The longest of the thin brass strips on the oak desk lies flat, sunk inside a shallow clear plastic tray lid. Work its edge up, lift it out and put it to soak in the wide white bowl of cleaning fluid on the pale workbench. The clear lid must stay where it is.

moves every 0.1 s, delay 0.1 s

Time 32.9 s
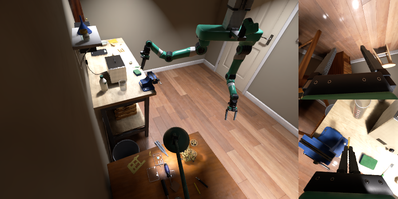C544 R482704570472590466423500563003e551676584 L718806487499588452600500497080e721724570

B489491499
B485488499
B482485499
B478482499
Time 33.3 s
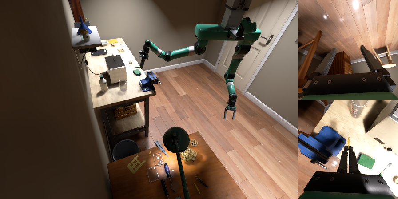C544 R479704574472590466423500564003e548676588 L715806490499588452600500497080e718724574

B474479498
B470476498
B467473498
B464471498
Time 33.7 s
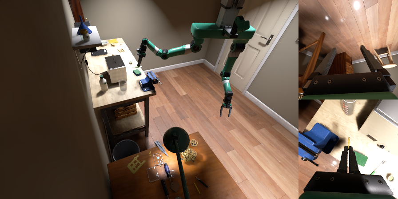C544 R472704585472590466423500564003e541676598 L707806500498588452600500496080e710724583

B461468498
B457466498
B454463497
B452461497
